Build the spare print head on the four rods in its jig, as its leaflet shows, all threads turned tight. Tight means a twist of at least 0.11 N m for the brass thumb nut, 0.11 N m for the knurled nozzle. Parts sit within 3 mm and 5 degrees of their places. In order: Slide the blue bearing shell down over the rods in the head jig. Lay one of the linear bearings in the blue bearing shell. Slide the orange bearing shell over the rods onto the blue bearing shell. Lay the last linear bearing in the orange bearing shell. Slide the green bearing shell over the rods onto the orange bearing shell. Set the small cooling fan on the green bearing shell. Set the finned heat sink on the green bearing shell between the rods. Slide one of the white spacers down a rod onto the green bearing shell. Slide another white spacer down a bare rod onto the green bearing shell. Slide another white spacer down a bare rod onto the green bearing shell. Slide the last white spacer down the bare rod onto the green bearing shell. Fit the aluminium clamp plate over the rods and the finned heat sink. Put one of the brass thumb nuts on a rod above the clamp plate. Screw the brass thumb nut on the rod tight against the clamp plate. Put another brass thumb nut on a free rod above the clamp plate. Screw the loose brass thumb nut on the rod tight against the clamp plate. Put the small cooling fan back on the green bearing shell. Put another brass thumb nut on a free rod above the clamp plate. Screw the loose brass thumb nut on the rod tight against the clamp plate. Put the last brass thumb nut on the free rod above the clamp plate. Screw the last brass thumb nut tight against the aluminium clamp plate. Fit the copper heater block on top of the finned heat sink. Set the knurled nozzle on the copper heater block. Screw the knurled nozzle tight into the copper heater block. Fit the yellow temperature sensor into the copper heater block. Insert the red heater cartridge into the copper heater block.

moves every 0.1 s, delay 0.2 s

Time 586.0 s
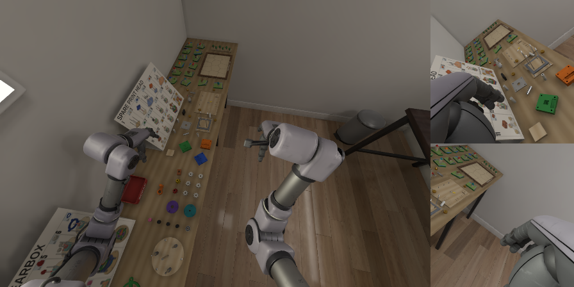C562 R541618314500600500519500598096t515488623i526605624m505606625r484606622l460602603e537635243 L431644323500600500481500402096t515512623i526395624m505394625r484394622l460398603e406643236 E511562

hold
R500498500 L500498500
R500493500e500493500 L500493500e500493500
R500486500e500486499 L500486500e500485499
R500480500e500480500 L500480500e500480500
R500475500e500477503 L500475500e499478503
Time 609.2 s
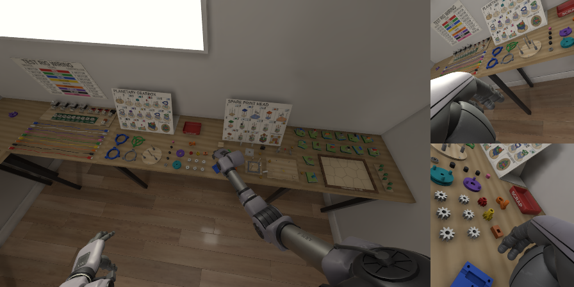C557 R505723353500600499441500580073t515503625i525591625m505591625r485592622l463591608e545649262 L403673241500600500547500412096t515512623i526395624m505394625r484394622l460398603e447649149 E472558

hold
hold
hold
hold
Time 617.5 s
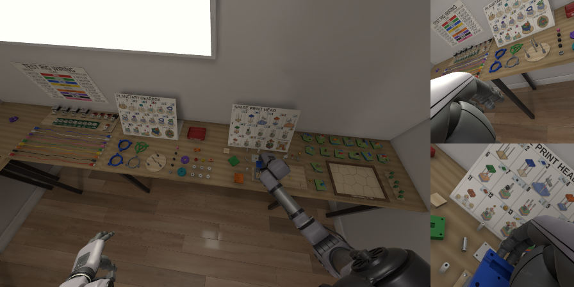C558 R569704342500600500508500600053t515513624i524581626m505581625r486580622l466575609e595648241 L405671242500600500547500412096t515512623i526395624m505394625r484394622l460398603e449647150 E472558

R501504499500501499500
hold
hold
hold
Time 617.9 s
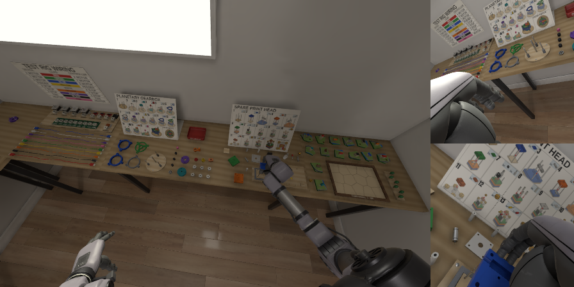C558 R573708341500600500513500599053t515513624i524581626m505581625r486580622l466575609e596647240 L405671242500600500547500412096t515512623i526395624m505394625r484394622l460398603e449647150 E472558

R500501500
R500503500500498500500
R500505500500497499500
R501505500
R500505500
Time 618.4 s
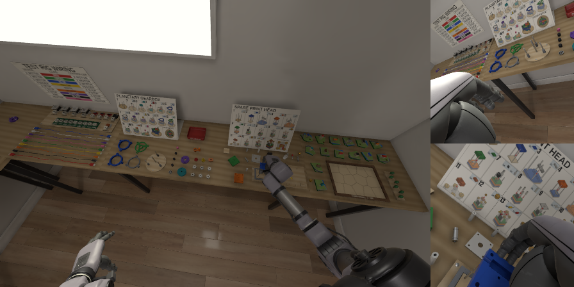C558 R573708341500600500512500599053t515513624i524581626m505581625r486580622l466575609e596647240 L405671242500600500547500412096t515512623i526395624m505394625r484394622l460398603e449647150 E472558

R500505500
R500506500
R500506500
R500505500
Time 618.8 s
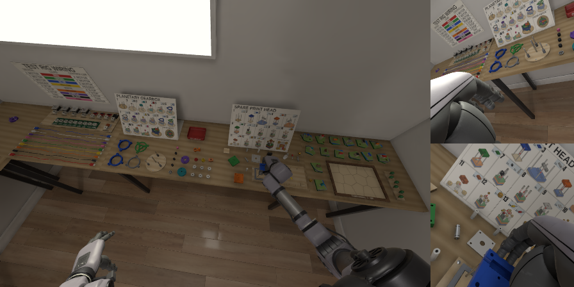C558 R573711341501600500510500599053t515513624i524581626m505581625r486580622l466575609e595648240 L405671242500600500547500412096t515512623i526395624m505394625r484394622l460398603e449647150 E472558

R500505500
R500505500
R500504500
hold
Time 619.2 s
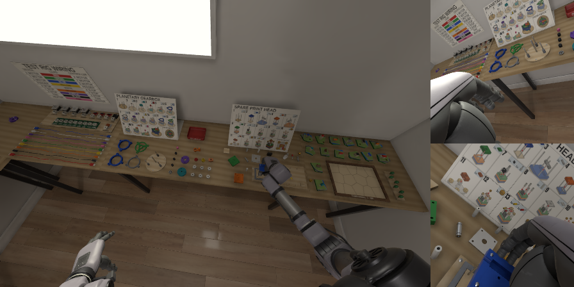C558 R573713341501600500510500599053t515513624i524581626m505581625r486580622l466575609e594648240 L405671242500600500547500412096t515512623i526395624m505394625r484394622l460398603e449647150 E472558

hold
R500503500
R500509500
R500518500
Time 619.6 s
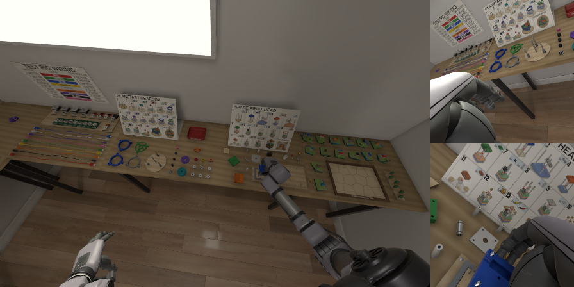C558 R573714341501600500510499599053t515513624i524581626m505581625r486580622l466575609e594648240 L405671242500600500547500412096t515512623i526395624m505394625r484394622l460398603e449647150 E472558

R500524500
R500528500
R500527500
R500521500
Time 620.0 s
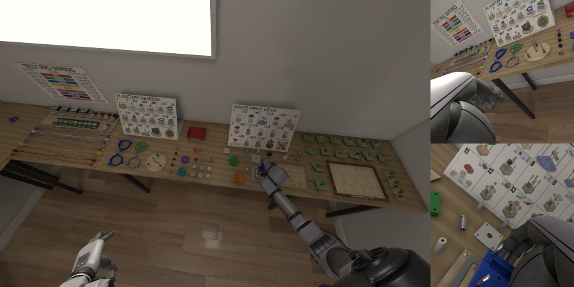C558 R573721341501600500510500599053t515513624i524581626m505581625r486580622l466575609e590649241 L405671242500600500547500412096t515512623i526395624m505394625r484394622l460398603e449647150 E472558

R500512500t502517498m500495499
R500505500
R500503500
hold
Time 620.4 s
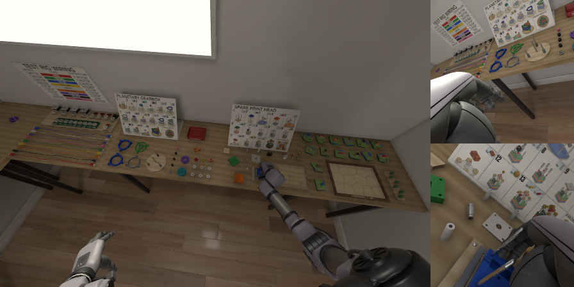C558 R573730341501600500510500599053t516513624i524581626m505581625r486580622l466575609e586650243 L405671242500600500547500412096t515512623i526395624m505394625r484394622l460398603e449647150 E472558

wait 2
Rt501509499i500495499m500497499r500499500
R500499500t499500500i500499500m500499500r500499500
R500497500t500499500i500501500m500501500r500501500l500501500
R500496500
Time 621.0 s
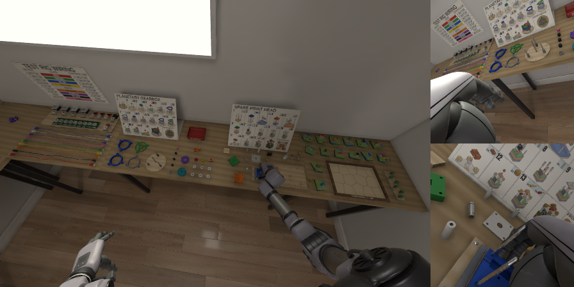C558 R573731341501600500510499599053t516513624i524581625m505581625r486580622l466575609e586650243 L405671242500600500547500412096t515512623i526395624m505394625r484394622l460398603e449647150 E472558

R500492500t501500500i500501500m500502500r500502500l500502500
R500487500t500499500i500501500r500502500l500502500
R500480500t500495500i500505500m500505500r500505500l499505500
R500473500t499495500r500506500l498508500
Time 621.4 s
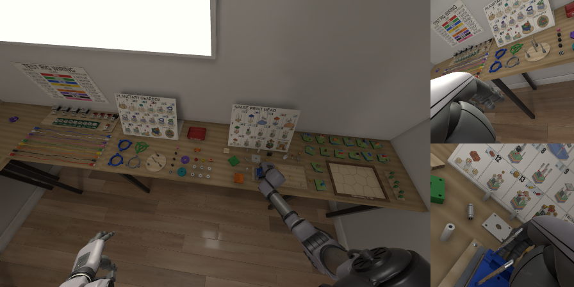C558 R573729341501600500510499599057t516510624i524583625m505582625r486581622l466576609e587650243 L405671242500600500547500412096t515512623i526395624m505394625r484394622l460398603e449647150 E472558

R500470500t499497500
R500471499
R500469500
R500470500
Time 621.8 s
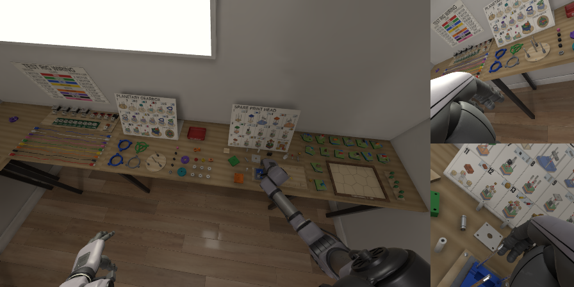C558 R573718341501600501510499599066t516506624i524587625m505587625r486587622l464585609e592649240 L405671242500600500547500412096t515512623i526395624m505394625r484394622l460398603e449647150 E472558

R500480501
R500494500
hold
hold
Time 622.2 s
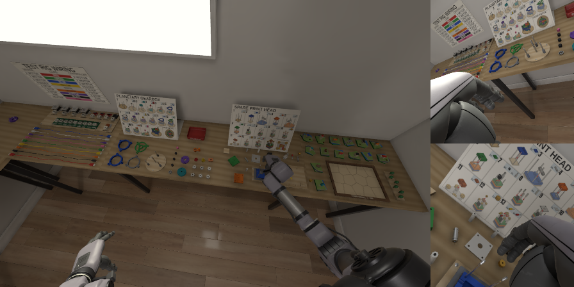C558 R573707341501600501510499599066t515506624i524587625m505587625r486588622l464585609e597647240 L405671242500600500547500412096t515512623i526395624m505394625r484394622l460398603e449647150 E472558

hold
hold
R498498516500497500500t500504500i500497500m500497500r500497500l501497500
R495497532500494500500t500506500i500495500m500495500r500495500l501495500
R491500546500491500500m500495500r500495500l501495500
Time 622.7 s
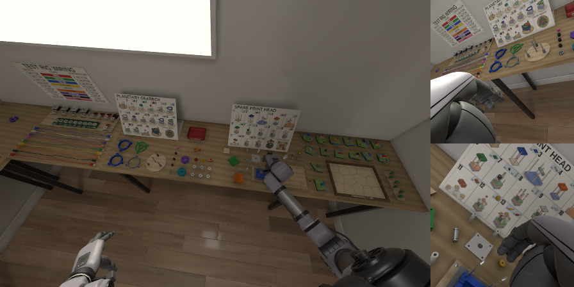C558 R573707342501600500510500600066t515506624i524587625m505587625r486588622l464585609e597647240 L405671242500600500547500412096t515512623i526395624m505394625r484394622l460398603e449647150 E472558

R488508550500489500500t500505500i500495500m500495500r500495500l501497500
R483516548500487501500t500504500i500495500m500495500r500495500
R478523541500484501500t500499500i500499500m500499500
R475528525500483500500t500510499i500495499m500497499
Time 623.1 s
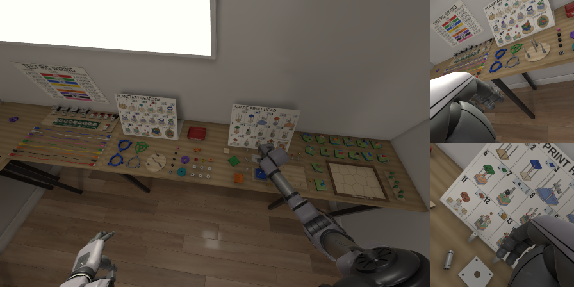C558 R569709361501600500495500600053t515513624i524581625m505581625r486581622l465579609e589647256 L405671242500600500547500412096t515512623i526395624m505394625r484394622l460398603e449647150 E472558

R474530507500484500500t500501500i500498500m500499500r500499500
R481528495500489500500t500504500i500497500m500498500
R489520494501494500500t500498500i500501500m500500501
R496510496i500501500
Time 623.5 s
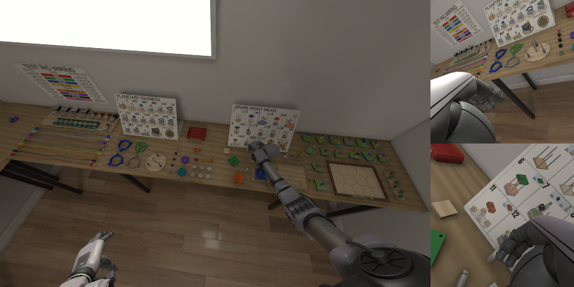C558 R559720369500600499472501596045t515517624i523577625m505578625r486578622l465579609e576645270 L405671242500600500547500412096t515512623i526395624m505394625r484394622l460398603e449647150 E472558

hold
hold
hold
R495520499
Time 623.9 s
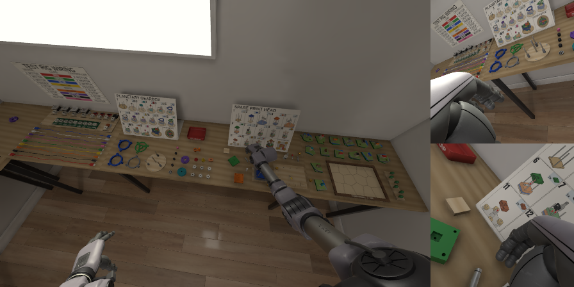C558 R557724368500600500469500595046t515516624i523578625m505578626r486578622l465579609e573645271 L405671242500600500547500412096t515512623i526395624m505394625r484394622l460398603e449647150 E472558

R491538498
R491529498
R497509499
hold
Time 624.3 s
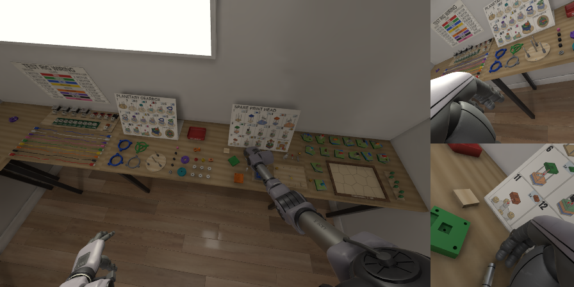C558 R554734367500600500469500595047t515516624i523578625m505578626r486578622l465579609e567643275 L405671242500600500547500412096t515512623i526395624m505394625r484394622l460398603e449647150 E472558

hold
Rt500501500i500499500m500497499r500498500l500499500
Rt500505500i500495500m500494499r500495500l501495500
Rt500508500i499492500m500491500r501492500l502492500
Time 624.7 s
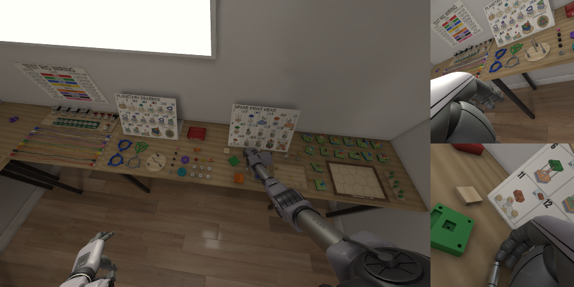C558 R554735367500600500469500595047t515516624i523578625m505578626r486578622l465579609e565642277 L405671242500600500547500412096t515512623i526395624m505394625r484394622l460398603e449647150 E472558

Rt500510500i499490500m500490500r501490500l502491500
Rt500509500i500495500m500495500r500495500l501496500
Rt500499500i500499500r500495500l501495500
Rt501504499i500496499r500496500l501495500
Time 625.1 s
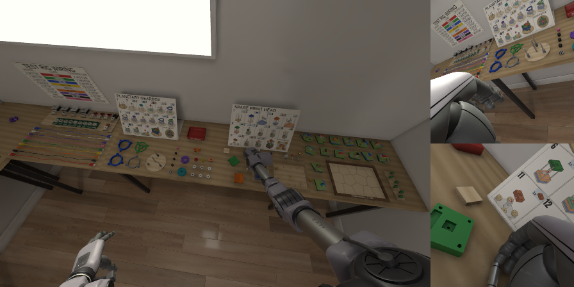C558 R554735367500600500469500595030t515524624i523570626m505567625r487568622l467570609e565642277 L405671242500600500547500412096t515512623i526395624m505394625r484394622l460398603e449647150 E472558

Rt501511497i499492498m500498499
Rt502516496i499491498m500497499
Ri499491498m500497499
Rt502515496i499488497m500497499r500498500l500498500
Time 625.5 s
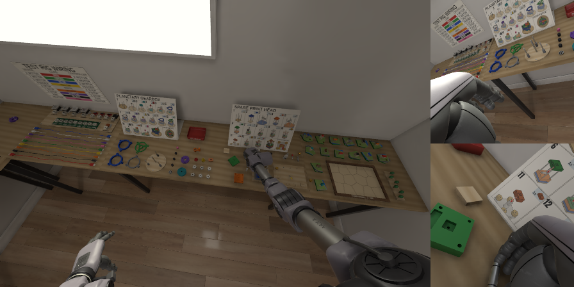C558 R554735367500600500469500595028t515525624i523570625m505566625r488564622l468565609e565642277 L405671242500600500547500412096t515512623i526395624m505394625r484394622l460398603e449647150 E472558

Rt502514497i499487497
Rm500498500r500498500
R500498500500502500500l500499500
R502487497500508501500
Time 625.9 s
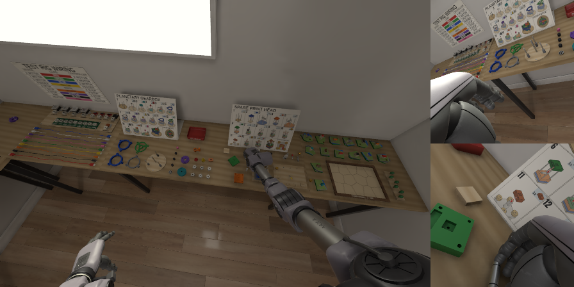C558 R554735367500600500469500595025t514527624i523571626m505562624r488562622l469563609e565642277 L405671242500600500547500412096t515512623i526395624m505394625r484394622l460398603e449647150 E472558

R505475493500516501500
R509472488501525500500
R509474487501532500500
R510476486502536500500
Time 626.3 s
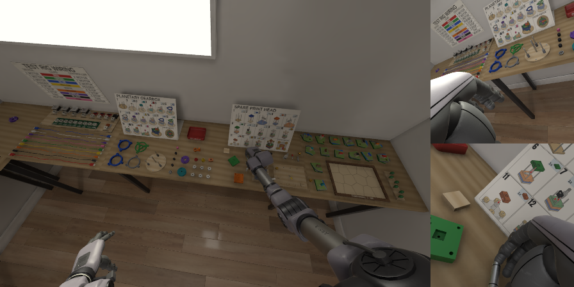C558 R556728365500600500486500599024t514527624i523571626m505561624r488561622l469562609e569646270 L405671242500600500547500412096t515512623i526395624m505394625r484394622l460398603e449647150 E472558

R511477485502538499500
R512479484501539499500
R511480485501539499500
R511480485501540498500
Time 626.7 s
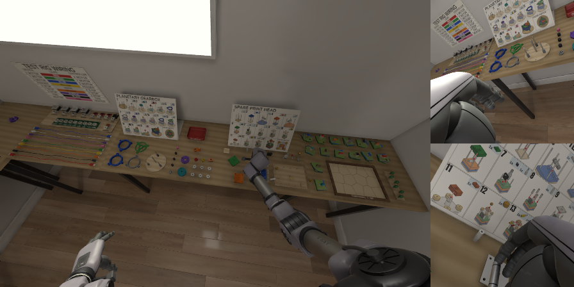C558 R560718359501600502537498593024t514527624i523571626m505561624r488561622l469562609e570650259 L405671242500600500547500412096t515512623i526395624m505394625r484394622l460398603e449647150 E472558

R511482485501540498500t504514497i499486497
R511483485501539498500
R511484485500538498500
R510487484499539499500
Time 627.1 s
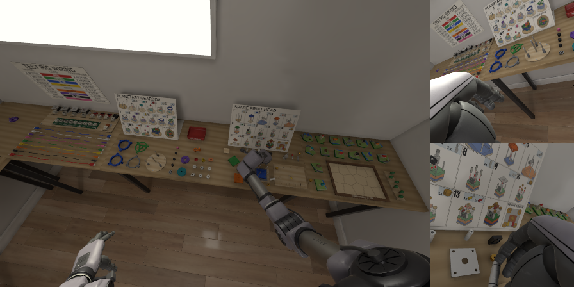C558 R566709353504600504582495557024t515527624i523571626m505561624r488561622l469562609e566650258 L405671242500600500547500412096t515512623i526395624m505394625r484394622l460398603e449647150 E472558

R510489485499539499500
R510493487499536498500
R509498488499531498500
R507506491499523499500
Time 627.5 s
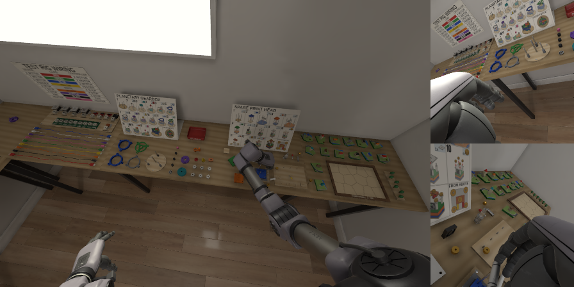C558 R570704346506600501600494504024t515527624i523571626m505561624r488561622l469562609e561648264 L405671242500600500547500412096t515512623i526395624m505394625r484394622l460398603e449647150 E472558

R504513495499513500500
R502511498499506500500
hold
hold
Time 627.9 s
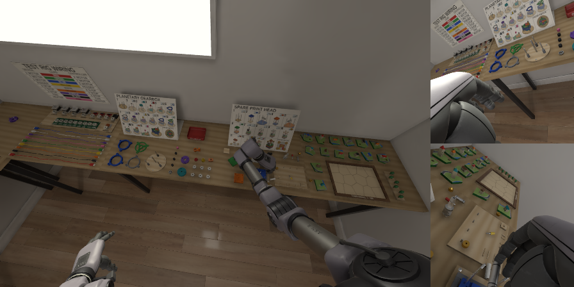C558 R573707343507600498597492476024t515527624i523571626m505561624r488561622l469562609e560645271 L405671242500600500547500412096t515512623i526395624m505394625r484394622l460398603e449647150 E472558

hold
Rt502513496r500504500l499504500
Rl499506501
Rr499507502l499506501
Rr499507502l499506500
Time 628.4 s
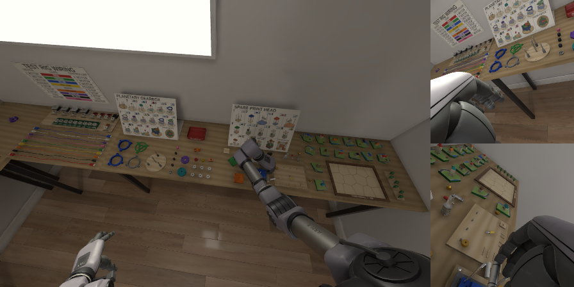C558 R573708343507600498596492475024t515527624i523571626m505561624r488564622l468565610e559645271 L405671242500600500547500412096t515512623i526395624m505394625r484394622l460398603e449647150 E472558

Rr499507502l499507500
Rr499508501l499507500
Rt503513497r499508501l499506500
Rr499508501l499507499
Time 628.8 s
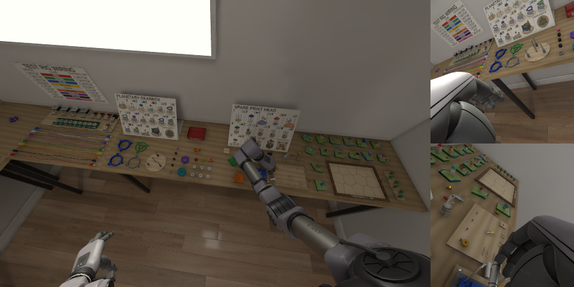C558 R573708343507600498597492475024t515527624i523571626m505561624r487572624l466573610e559645271 L405671242500600500547500412096t515512623i526395624m505394625r484394622l460398603e449647150 E472558

Rr499508500l499507499
Rr499508500l499506499
Rr499508500l499506499
Rr499508500l499506499
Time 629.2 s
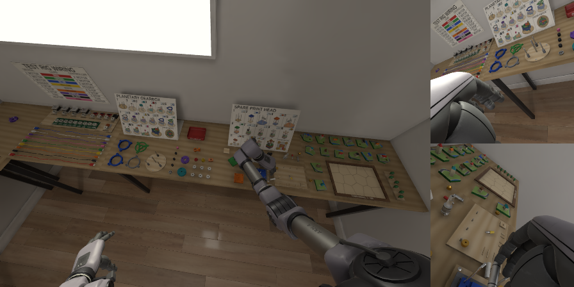C558 R573708343507600498597492475025t515526624i523571626m505561624r486583625l465582609e559645271 L405671242500600500547500412096t515512623i526395624m505394625r484394622l460398603e449647150 E472558

Rr500503499l501497501
Rr499508499l499506498
Rr499508499
Rr499508499
